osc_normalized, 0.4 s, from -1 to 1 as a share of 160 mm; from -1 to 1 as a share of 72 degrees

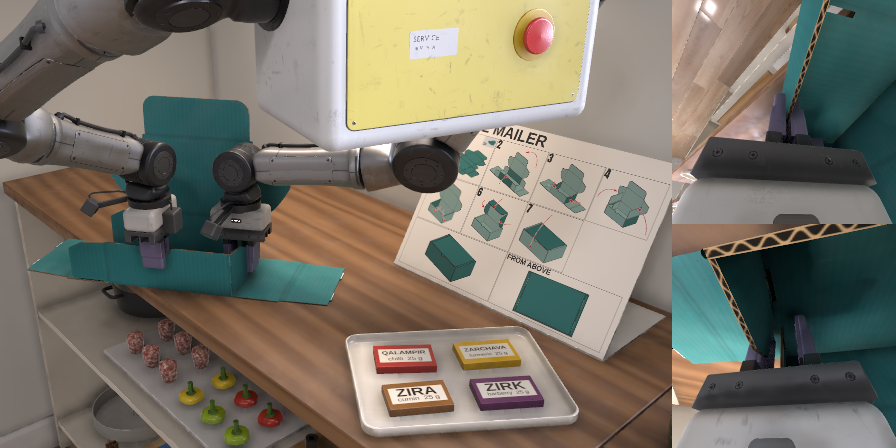R 486 44 827, -4 3 -100, 60 80 1, 27. L 499 192 857, 0 0 -100, 78 -62 0, 2. Base. Camera -639 409 1402, 83 -40 -39, -44 -90 0

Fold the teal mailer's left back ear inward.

[0.000, 0.000, 0.000, 0.000, 0.000, 0.000, 1.00, 0.000, 0.000, 0.000, 0.000, 0.000, 0.000, 1.00, 0.000, 0.000, 0.000]
